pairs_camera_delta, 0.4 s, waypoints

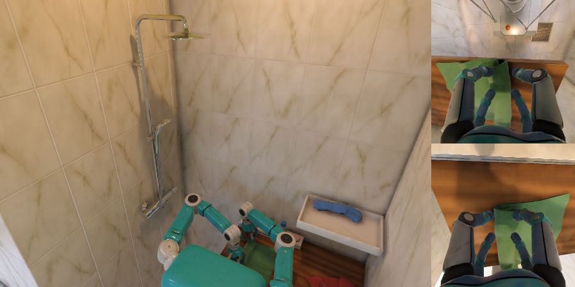R 206 570 1637, 14 89 43, 28 38 -88, 45, tips 0 -29 123, 29 0 123, 0 29 123, -30 0 123. L 116 656 1483, 14 90 42, -95 24 -19, 45, tips 0 29 123, 30 0 123, 0 -29 123, -29 0 123. Base. Camera 1357, 0 -87 -49

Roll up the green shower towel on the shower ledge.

R: position x=-1 y=+30 z=+17 rotation rx=-0.3 ry=+0.3 rz=-0.6 grip=+1 thumb thumb_x=+0 thumb_y=+0 thumb_z=+0 index index_x=+0 index_y=+0 index_z=+0 middle middle_x=+0 middle_y=+0 middle_z=+0 ring ring_x=+0 ring_y=+0 ring_z=+0 | L: position x=+3 y=+31 z=+16 rotation rx=-0.6 ry=+0.4 rz=-0.8 grip=+1 thumb thumb_x=+0 thumb_y=+0 thumb_z=+0 index index_x=+0 index_y=+0 index_z=+0 middle middle_x=+0 middle_y=+0 middle_z=+0 ring ring_x=+0 ring_y=+0 ring_z=+0
